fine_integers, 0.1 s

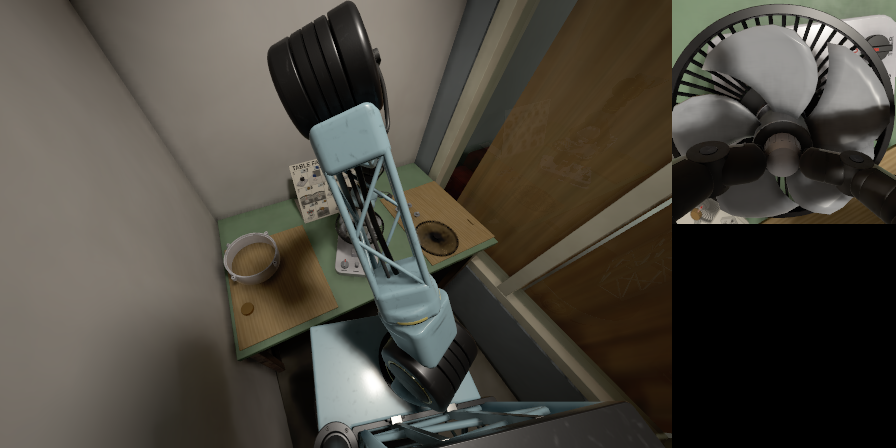R 594 -10 979, -3 1 -100, -91 41 3, 22, tips 0 -24 158, 30 95 176, 0 21 160, -30 94 176. Base. Camera 15 192 1700, 61 -10 -78, -16 -99 0
59388,-971,97944,16909,-26250,-388,2179,0,-2429,15760,3034,9486,17588,0,2079,16023,-3034,9407,17624,0,0,0

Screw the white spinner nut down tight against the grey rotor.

59288,-950,99015,16942,-26219,-413,2836,0,-2876,15759,3034,9982,17339,0,2522,16022,-3034,9910,17371,14,1,0
